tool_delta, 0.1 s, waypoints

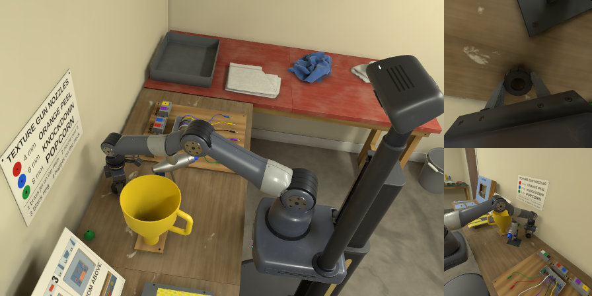R -292 1156 973, 0 100 0, 38 0 -92, 53. Base. Camera 1186, 7 68 73, 99 -10 0

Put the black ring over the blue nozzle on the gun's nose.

R506499475499500501489 B500500500
